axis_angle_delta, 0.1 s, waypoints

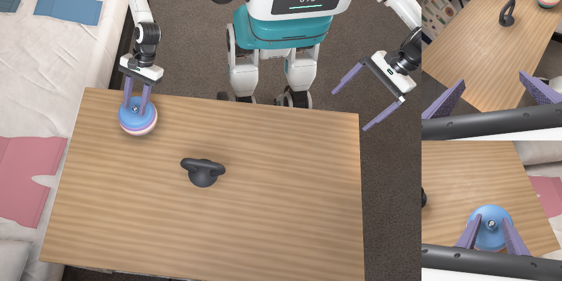R 329 -559 115, 48 -32 -82, -55 -83 0, 48. L 465 89 240, 25 -52 -82, -90 -44 0, 128. Camera 920 -370 1229, -37 4 -93, 11 99 0

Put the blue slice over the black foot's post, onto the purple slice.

right position: 0.0 0.1 0.9; rotation: 0.67 0.31 0.67 0.3
left position: 0.0 -0.1 0.1; rotation: -1.00 -0.03 0.06 0.7
